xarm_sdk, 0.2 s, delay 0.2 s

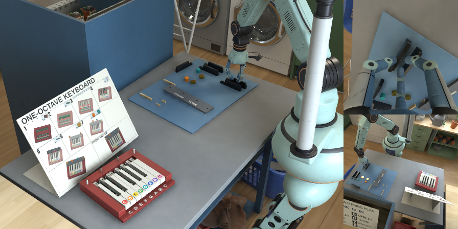R 426 -225 50, -1 0 -100, 10 99 -1, 22, tips 0 -19 147, 17 10 146, -16 10 146. Base. Camera -393 1410 1140, 48 -66 -59, -80 -59 1
arm.set_servo_cartesian([425.8, -224.9, 49.8, -179.7, -0.3, 174.1])
arm.set_gripper_position(132)
arm.move_thumb(0.0, -19.0, 146.7)
arm.move_index(16.5, 9.5, 146.5)
arm.move_middle(-16.4, 9.5, 146.5)
base.move(0.0, 0.0, 0.0)

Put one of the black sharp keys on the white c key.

arm.set_servo_cartesian([425.7, -225.0, 46.8, -179.7, -0.3, 174.1])
arm.set_gripper_position(122)
arm.move_thumb(0.0, -16.5, 146.7)
arm.move_index(14.6, 8.6, 146.5)
arm.move_middle(-14.4, 8.6, 146.4)
base.move(0.0, 0.2, 0.0)
